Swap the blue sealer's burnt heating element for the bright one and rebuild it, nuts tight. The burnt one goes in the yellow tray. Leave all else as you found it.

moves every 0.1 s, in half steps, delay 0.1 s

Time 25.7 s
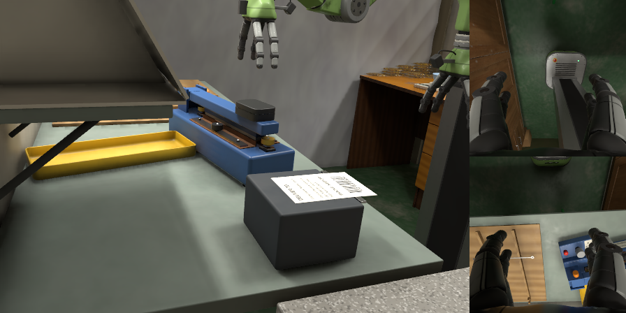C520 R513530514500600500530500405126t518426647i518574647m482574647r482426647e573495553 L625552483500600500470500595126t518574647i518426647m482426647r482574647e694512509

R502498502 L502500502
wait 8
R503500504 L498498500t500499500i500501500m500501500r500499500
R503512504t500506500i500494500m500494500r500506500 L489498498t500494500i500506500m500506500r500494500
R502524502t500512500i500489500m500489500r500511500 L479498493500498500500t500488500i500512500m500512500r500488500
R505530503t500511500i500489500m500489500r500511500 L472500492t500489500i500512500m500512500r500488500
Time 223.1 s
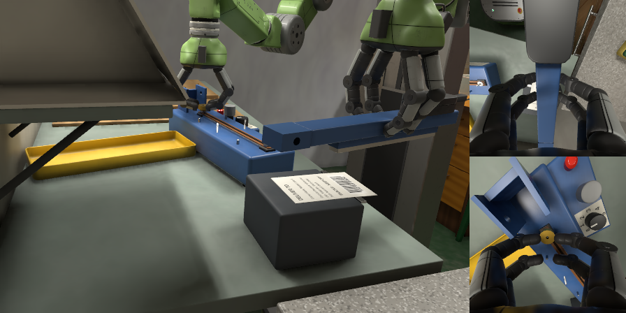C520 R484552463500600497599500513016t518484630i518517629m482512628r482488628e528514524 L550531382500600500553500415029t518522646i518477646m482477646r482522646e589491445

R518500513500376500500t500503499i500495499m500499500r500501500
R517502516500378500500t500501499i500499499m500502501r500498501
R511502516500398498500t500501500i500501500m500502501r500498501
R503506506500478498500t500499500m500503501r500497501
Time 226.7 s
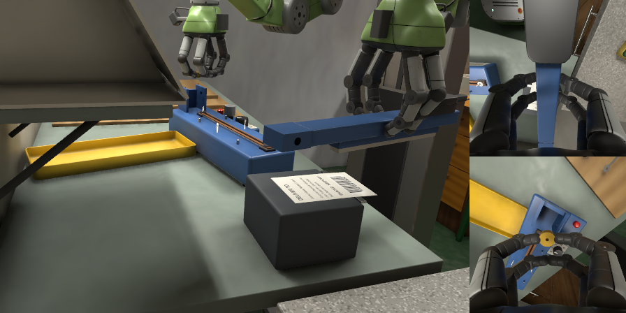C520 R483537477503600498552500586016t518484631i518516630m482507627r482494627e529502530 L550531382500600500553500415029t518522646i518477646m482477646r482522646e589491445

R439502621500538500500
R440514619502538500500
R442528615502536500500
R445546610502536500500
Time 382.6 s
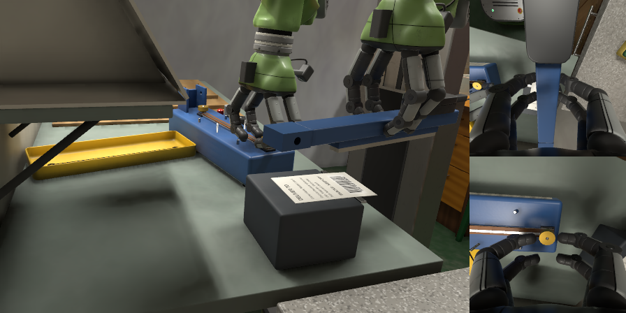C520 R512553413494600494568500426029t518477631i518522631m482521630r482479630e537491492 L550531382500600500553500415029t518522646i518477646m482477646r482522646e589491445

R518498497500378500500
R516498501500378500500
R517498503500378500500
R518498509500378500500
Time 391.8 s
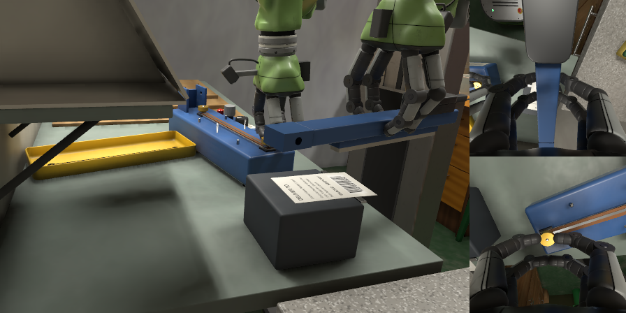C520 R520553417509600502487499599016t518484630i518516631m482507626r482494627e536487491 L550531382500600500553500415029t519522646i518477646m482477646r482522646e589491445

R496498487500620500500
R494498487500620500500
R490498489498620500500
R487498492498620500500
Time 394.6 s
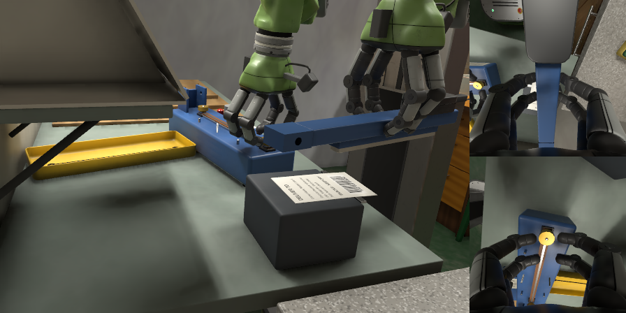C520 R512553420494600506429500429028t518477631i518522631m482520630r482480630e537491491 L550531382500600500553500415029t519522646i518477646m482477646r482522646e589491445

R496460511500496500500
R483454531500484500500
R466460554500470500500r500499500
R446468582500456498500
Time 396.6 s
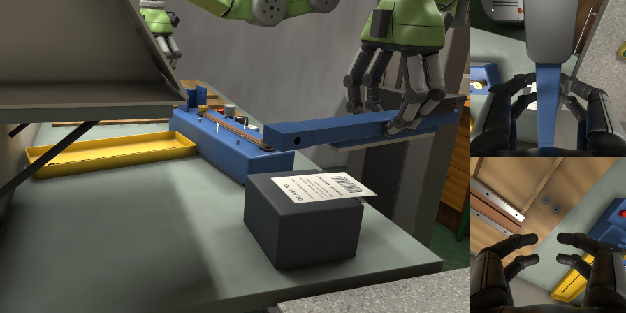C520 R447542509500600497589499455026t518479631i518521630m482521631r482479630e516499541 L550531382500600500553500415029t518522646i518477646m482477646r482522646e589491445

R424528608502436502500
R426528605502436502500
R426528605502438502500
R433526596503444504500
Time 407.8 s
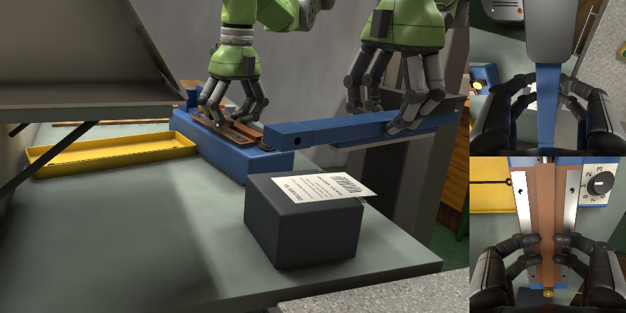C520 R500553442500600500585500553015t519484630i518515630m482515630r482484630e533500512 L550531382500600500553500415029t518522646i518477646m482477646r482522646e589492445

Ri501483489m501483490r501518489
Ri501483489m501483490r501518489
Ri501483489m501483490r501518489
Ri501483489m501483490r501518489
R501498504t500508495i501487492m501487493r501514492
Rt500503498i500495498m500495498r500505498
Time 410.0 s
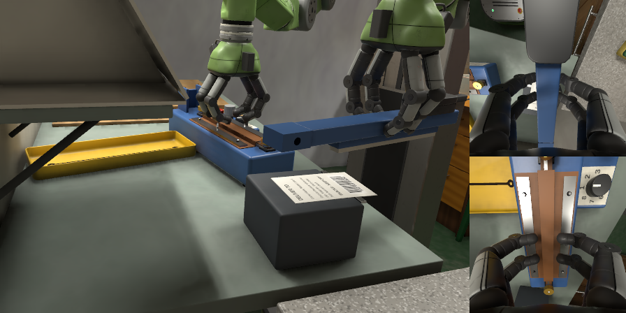C520 R499550442500600499585501553027t518479631i518521630m482521631r482479631e533499512 L550531382500600500553500415029t518522646i518477646m482477646r482522646e589492445

R452448589495508497500
R440454607493510495500
R434468616493512495500
R431484621495512495500
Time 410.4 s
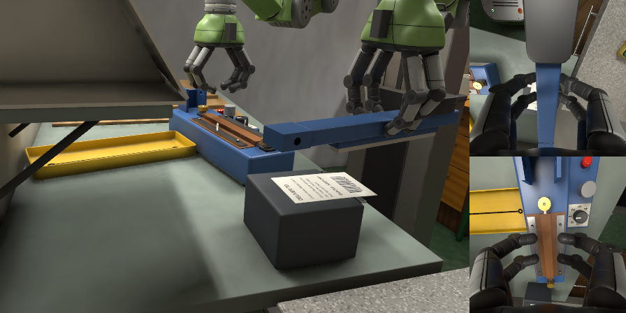C520 R491539458502600495587501549028t519478631i518522630m482522631r482478631e531498524 L550531382500600500553500415029t518522646i518477646m482477646r482522646e589492445

R433494620495510495500
R433498620493510497500
R434504618493512497500
R437514614495512497500
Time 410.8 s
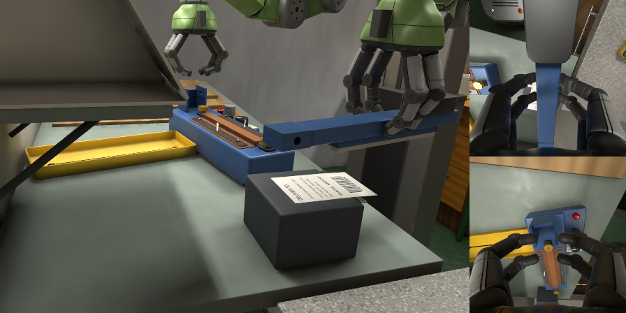C520 R476537482504599489591501542028t519478631i518522630m482522631r482478631e529500538 L550531382500600500553500415029t518522646i518477646m482477646r482522646e589492445

R447542596495510497500
R458572576498506498500
R469588556498504498500
R478584542498504500500
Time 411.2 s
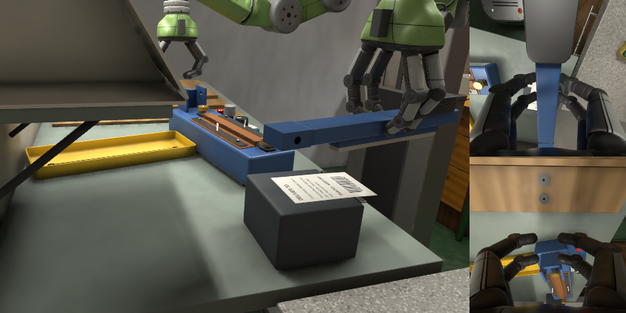C520 R465545502506599485594500535028t519478631i518522630m482522631r482478631e527504546 L550531382500600500553500415029t518522646i518477646m482477646r482522646e589492445

R488564526
R495540517500502502500
R498518511
hold
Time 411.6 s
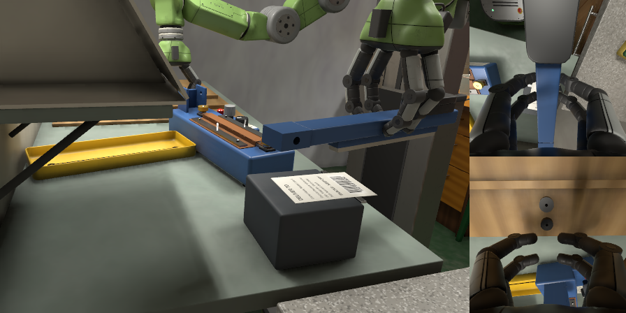C520 R462559508506598484594500533028t519478631i518522630m482522631r482478631e528510549 L550531382500600500553500415029t518522646i518477646m482477646r482522646e589492445

hold
hold
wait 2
R502500500
hold
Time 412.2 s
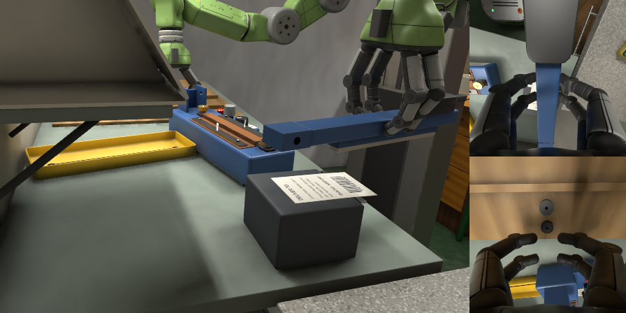C520 R461560508506599484594500533028t519478631i518522630m482522631r482478631e528511549 L550531382500600500553500415029t518522646i518477646m482477646r482522646e589492445

hold
hold
R502518502500498500500
R502538502500494500500
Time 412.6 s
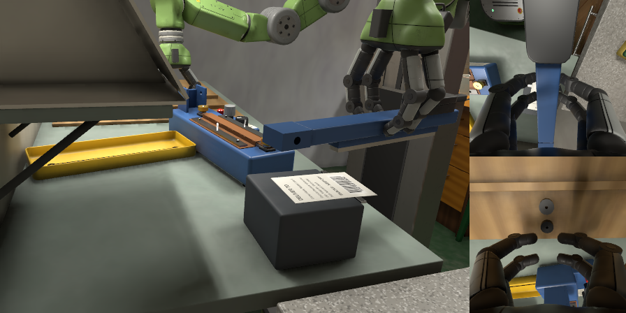C520 R462560508506599484594500533028t519478631i518522630m482522631r482478631e528511549 L550531382500600500553500415029t518522646i518477646m482477646r482522646e589492445

R502542502
R500530502498498500500t500504500i500498500m500497500r500503500
R503518504t500506500i500492500m500495500r500505500
R503506504i500493500r500505500
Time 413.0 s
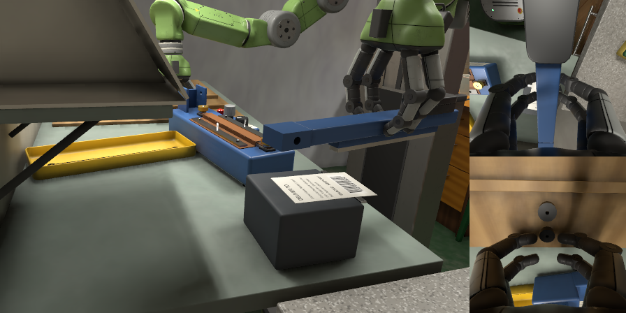C520 R462568507506598484593500536027t519479631i518522630m482522631r482478631e528513549 L550531382500600500553500415029t518522646i518477646m482477646r482522646e589492445

Rm500495500r500505500
Rt500497500i500501500m500495500r500505500
Rm500495500r500505500
Rt500501498i500496498m500498498r500503498
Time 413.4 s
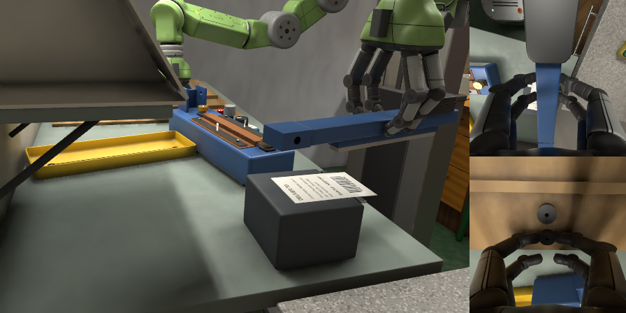C520 R462568508506598484593500536019t519482631i518517631m482516631r482484631e528513549 L550531382500600500553500415029t518522646i518477646m482477646r482522646e589492445

R500494502t500506497i500490496m500494496r500506496
R500484502t500509496i500487494m500492495r500509495
R502472502i500489495r500507496
R503466504t500508497i500489495m500495498r500505498
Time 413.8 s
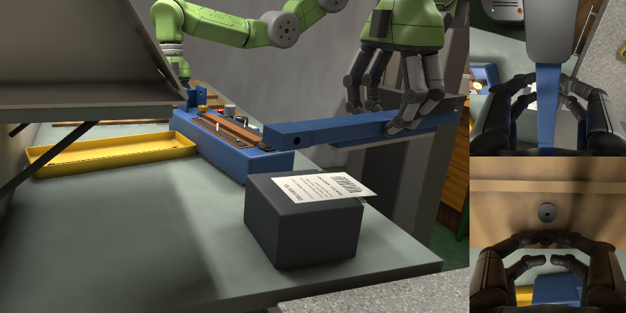C520 R462567508506598483593500536017t519482630i518515630m482509627r482491627e528513549 L550531382500600500553500415029t518522646i518477646m482477646r482522646e589492445

R502470502
R500478502m500498500
R500488502
hold
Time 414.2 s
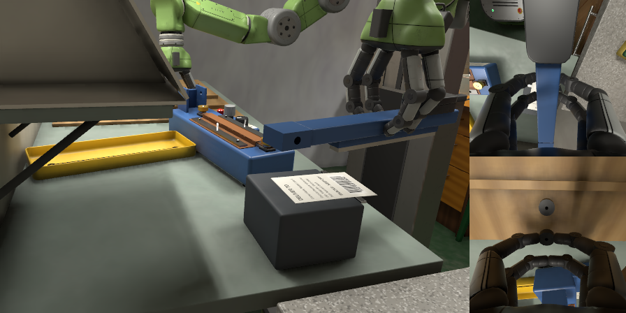C520 R462561508506598483593500536016t519483631i518515630m482507626r482494626e528511549 L550531382500600500553500415029t518522646i518477646m482477646r482522646e589492445

hold
R505480495500492500500
R510456488500486500500
R515430477500478500500
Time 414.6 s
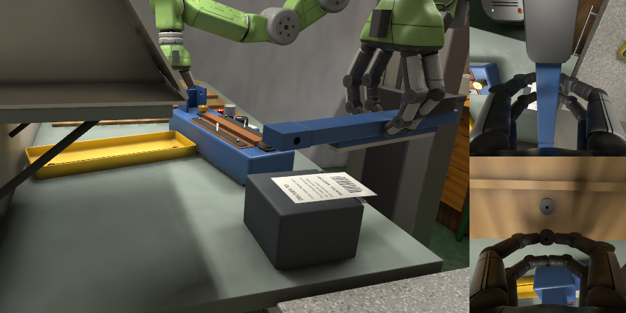C520 R462560507507598484593500538016t519483631i518515630m482507627r482494627e528511549 L550531382500600500553500415029t518522646i518477646m482477646r482522646e589492445

R519414469500470500500
R523412458500458500500
R531422444500446498500
R540450425500428498500
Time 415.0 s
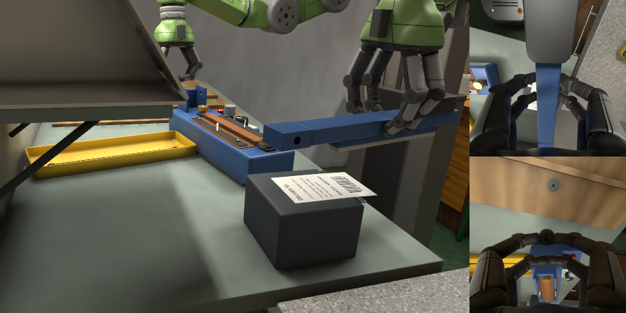C520 R466544501509598485583501556016t519483631i518515630m482507627r482494627e526502545 L550531382500600500553500415029t518522646i518477646m482477646r482522646e589492445

R548476409500414500500
R556492398500406500500
R560496393500400500500
R559500391500398500500
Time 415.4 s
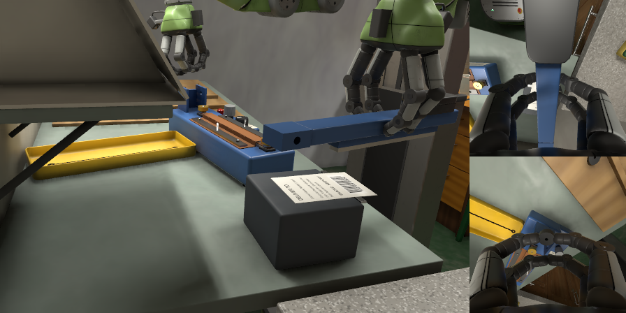C520 R475537482516598494538500593016t519483631i518515630m482507627r482494627e524492534 L550531382500600500553500415029t518522646i518477646m482477646r482522646e589492445

R559502391498400500500
R558510395498402498500e500460415
R557518400498404498500e507470416
R550524411496416501500e510484423
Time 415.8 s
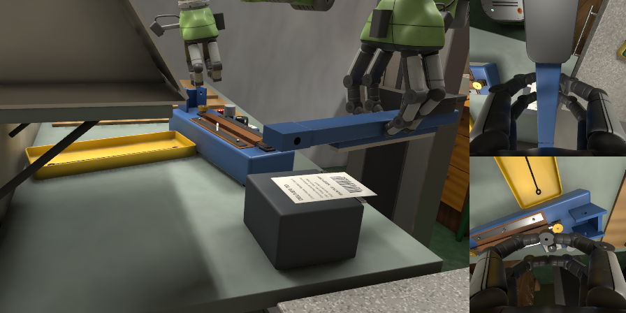C520 R487538460517598507467499594016t519483631i518515630m482507627r482494627e523483517 L550531382500600500553500415029t518522646i518477646m482477646r482522646e589492445

R541524428496432501500
R527516453496454501500
R516510473496472501500
R507506491496486501500
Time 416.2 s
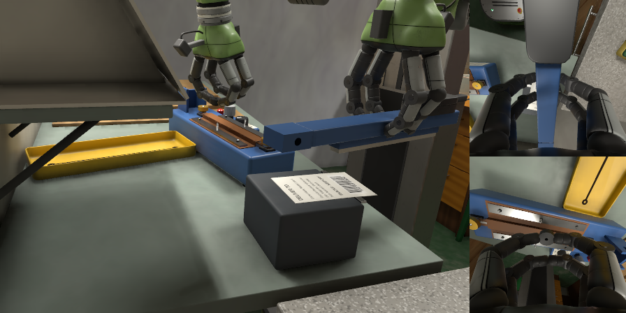C520 R496543444512598515425499566016t519483631i518515630m482507627r482494627e525479503 L550531381500600500553500415029t518522646i518477646m482477646r482522646e589492445

R502500500
hold
Rt499508495i500489496m500498499
hold
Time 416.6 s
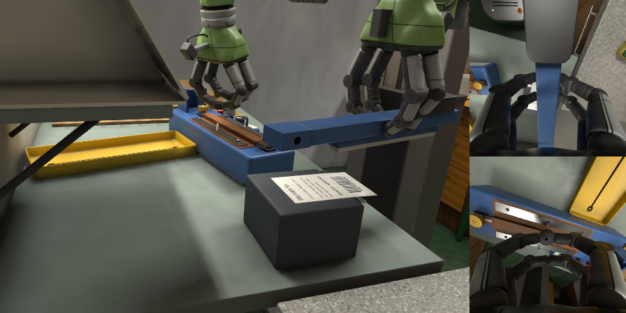C520 R496544442511598514421500561016t519483631i518515630m482507627r482494627e525479502 L550531382500600500553500415029t518522646i518477646m482477646r482522646e589492445

hold
hold
hold
R501498506
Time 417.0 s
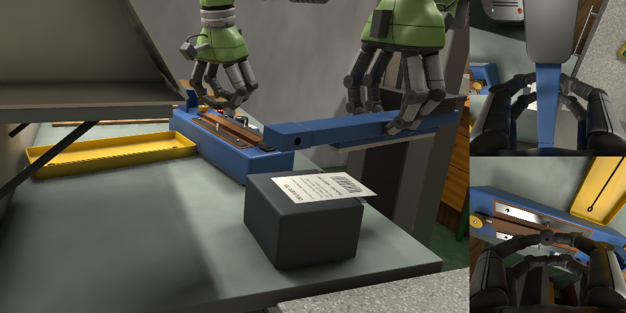C520 R496544442511598514421500562016t518484630i518516631m482507627r482494627e525479502 L550531382500600500553500415029t518522646i518477646m482477646r482522646e589492445

hold
hold
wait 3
Rt501507497i500488494
hold
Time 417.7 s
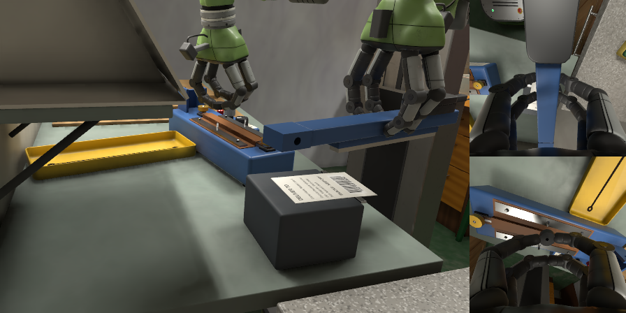C520 R496544442511598514421500562016t518484630i518516631m482507627r482494627e526479503 L550531382500600500553500415029t518522646i518477646m482477646r482522646e589492445

hold
R501512504
R499526504
R499530504
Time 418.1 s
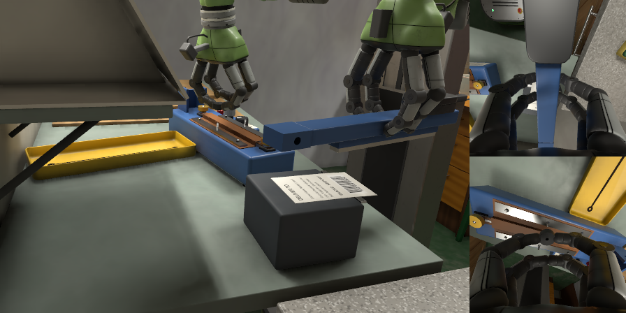C520 R496545442511598514421500562016t519484630i518515631m482507627r482494627e525480502 L550531382500600500553500415029t518522646i518477646m482477646r482522646e589492445

R499522504
R501520504
R501518504
R503516506
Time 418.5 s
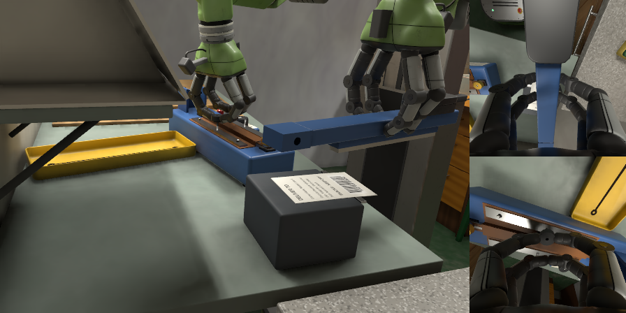C520 R496550442511598514421500562016t519484630i518515631m482507627r482494627e525482502 L550531382500600500553500415029t518522646i518477646m482477646r482522646e589492445

R503512504
R501508504
hold
hold
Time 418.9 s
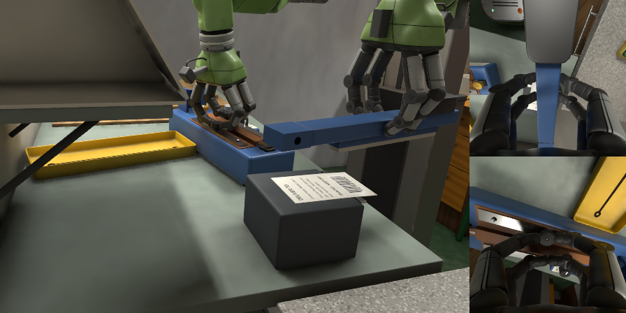C520 R496553442511598514421500562016t519483630i518515631m482507627r482494627e525484502 L550531382500600500553500415029t518522646i518477646m482477646r482522646e589492445

R504498499500538502500
R510498496500576502500
R509498492498596500500
R507498491498592498500t500505497i500491495r500501499
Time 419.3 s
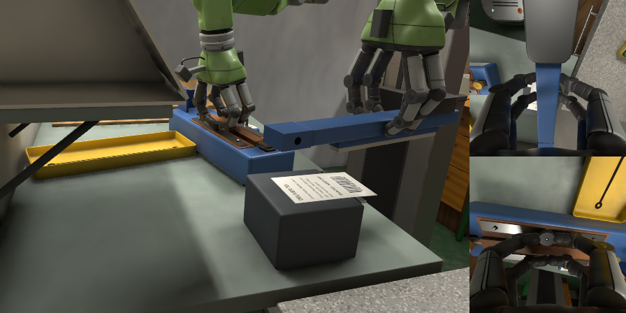C520 R497553441513599511440499580016t519483630i518515631m482507627r482494627e525486503 L550531382500600500553500415029t518522646i518477646m482477646r482522646e589492445

R503498495500564498500t500502499i500497499m500499500r500501500
R502498500500534500500t500499500i500501500m500501500r500499500
R498496500500514500500t500499500r500499500
R496492501500506500500t500501500i500499500r500500499
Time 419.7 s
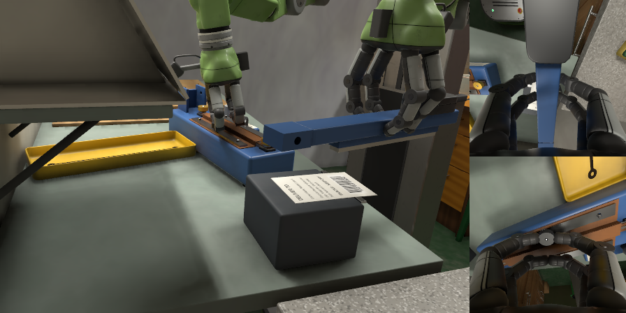C520 R498553439517598503483500599018t519482631i518516631m482507627r482493627e525491505 L550531382500600500553500415029t518522646i518477646m482477646r482522646e589492445

R498492502500504500500i500499500r500501500
R501494504500504500500m500499500
R501496504500506500500t500502499i500498499
R500498502500516500500
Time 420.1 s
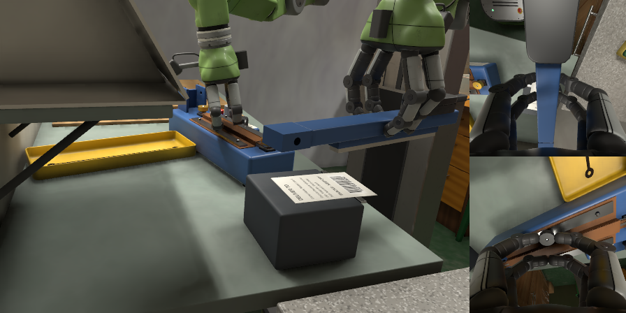C520 R497553439517598503487500599019t519482631i518517632m482508627r482493627e525491505 L550531382500600500553500415029t518522646i518477646m482477646r482522646e589492445

R501498496498556500500t500502498
R499498492498596500500t500503498i500497499
R496498490500618500500
R494498489500622500500
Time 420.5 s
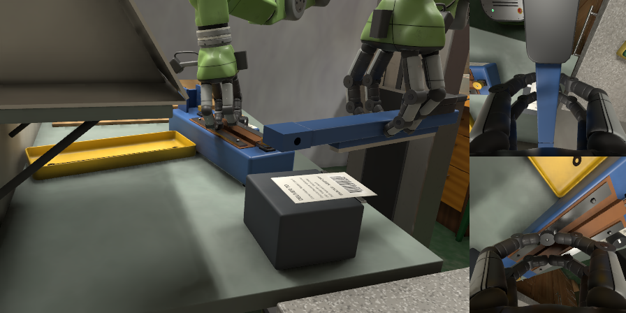C520 R497553437517599496524500597018t519483630i518517631m482507627r482493627e525495507 L550531382500600500553500415029t518522646i518477646m482477646r482522646e589492445

R492498491500624500500
R490498491500624500500i500497498
R487498496500624500500i500496498
R486498498500624500500
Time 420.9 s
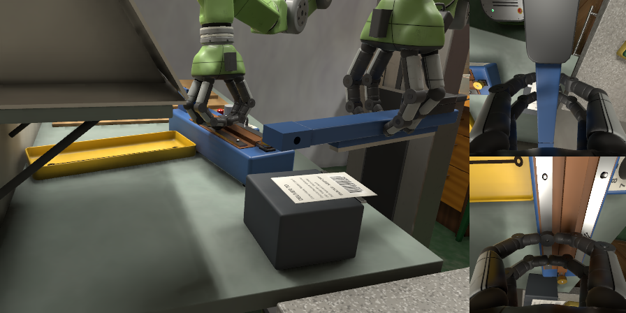C520 R495553435508599485590500543017t519483630i518516631m482507627r482493627e528502511 L550531382500600500553500415029t518522646i518477646m482477646r482522646e589492445

R484498503498624500500
R483498505500622502500
R483498509500622502500t500501500
R486498512500622500500i500495498
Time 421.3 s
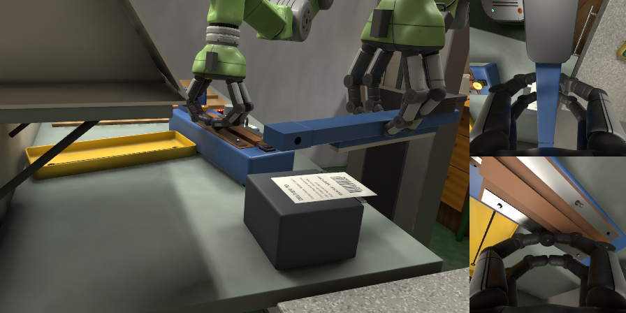C520 R491553435493599484591500457017t519483630i518517631m482507627r482493627e531506512 L550531382500600500553500415029t518522646i518477646m482477646r482522646e589492445

R488498516500624500500
R489498518500624500500
R493498519500624500500
R497496521500624500500
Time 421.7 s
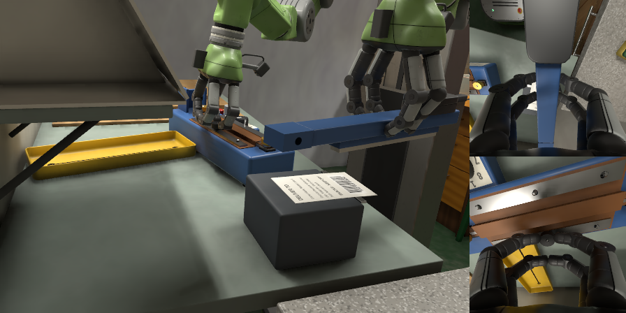C520 R489553437484599495525499403017t519483630i518516631m482507627r482493627e532505509 L550531382500600500553500415029t518522646i518477646m482477646r482522646e589492445

R502496522502624500500t500501500
R504498522502622500500i500495497
R507498519502624500500i500494497
R509498519500616500500t499498500i500497497m500502500r500498500
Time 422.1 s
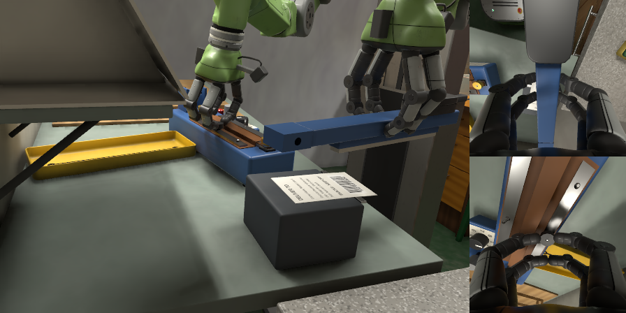C520 R490553440486599510441500419017t519483630i518516631m482507627r482493627e530502504 L550531382500600500553500415029t518522646i518477646m482477646r482522646e589492445

R508498515500580500500t499492499i500504497m500511501r500489501
R504498512500532500500t499492499i500505497m500512502r500488502
R497496505500464500500t500494500i500505499m500511503r500489503
R491496497500408500500t500501501i500504501
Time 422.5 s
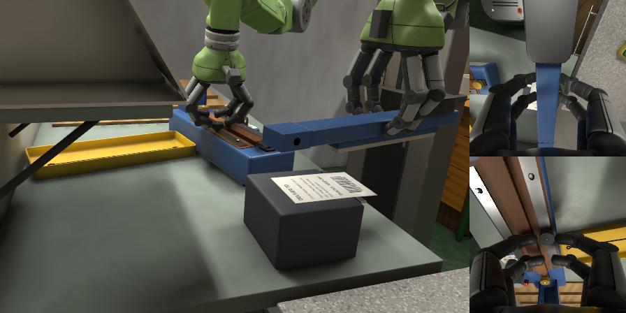C520 R491553442494599516407500464026t518477630i518518629m482515628r482485628e528500502 L550531382500600500553500415029t518522646i518477646m482477646r482522646e589492445

R490498491500380500500i500502502r500496501
R492500491500376500500m500502501r500498501
R494498489500376500500
R496498488500378500500m500501500
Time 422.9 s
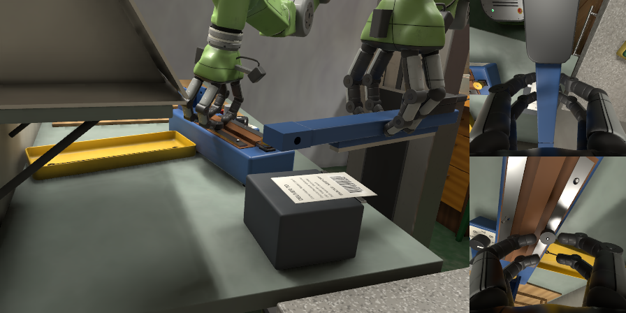C520 R489553440485599507456500410029t518477631i518522630m482521630r482479630e531503505 L550531382500600500553500415029t518522646i518477646m482477646r482522646e589492445

R500498488500378500500
R504498489500376500500
R510498488498376500500
R513498490498376500500
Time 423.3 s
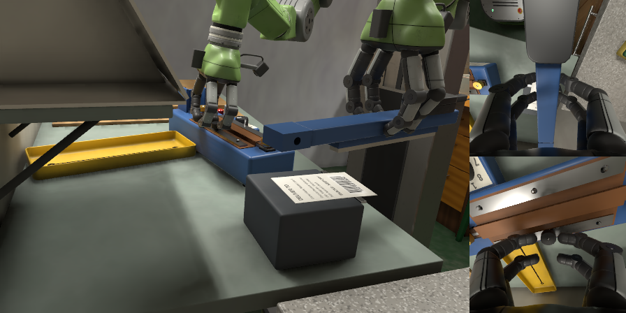C520 R489553437485599493542500409029t518478631i518522630m482522631r482479631e531506510 L550531382500600500553500415029t518522646i518477646m482477646r482522646e589492445

R515498493500376500500
R516498497500378500500
R516498499500378500500
R517500505500376500500
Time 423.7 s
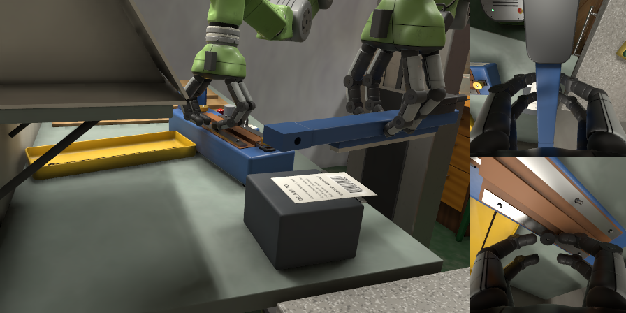C520 R492552434496599484597500475029t518478631i518522630m482522630r482479631e530505512 L550531382500600500553500415029t518522646i518477646m482477646r482522646e589492445

R515496508498376500500
R516498512498376500500
R514498514500376500500
R511498516502376500500
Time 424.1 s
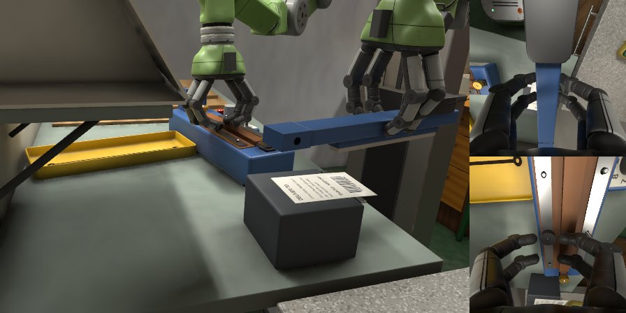C520 R496553435510598486580500560029t518478631i518522630m482522630r482479631e527502510 L550531382500600500553500415029t518522646i518477646m482477646r482522646e589492445

R507496517500376500500
R505498519500376500500
R502498522500376500500
R497496521500376500500
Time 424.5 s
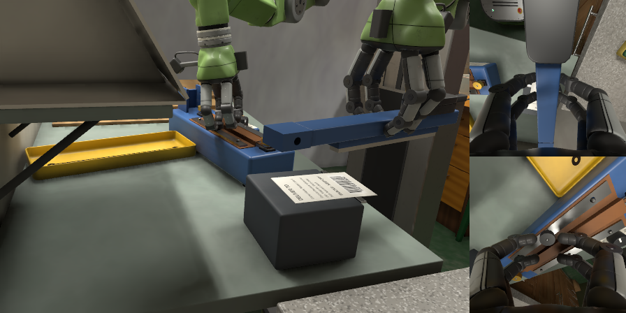C520 R497553438517599500505500600029t518478631i518522630m482522630r482479631e525494506 L550531382500600500553500415029t518522646i518477646m482477646r482522646e589492445

R495498519500376500500
R491496518500376500500t501503500i500498500m500497500r500503500
R488498514500376500500t501506500i500495500m500495500r500505500
R487498510500384500500r500505500
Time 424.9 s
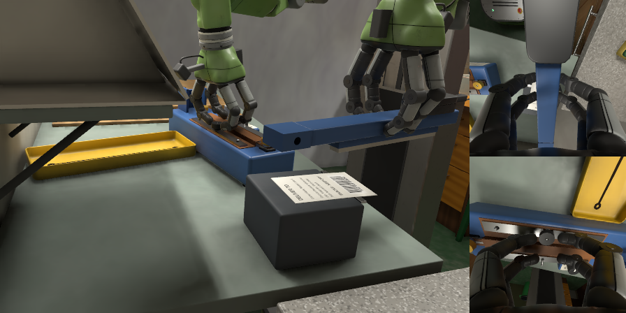C520 R496553442511598513425500567028t518478631i518522630m482521630r482479631e525486502 L550531382500600500553500415029t518522646i518477646m482477646r482522646e589492445

R493498507500426500500i500496500m500495500r500505500
R497498507500470500500t500498499i500495500m500496500r500504500
Rt500500499i500498499m500498499r500502499
Rt500503497i500494497m500495497r500505496
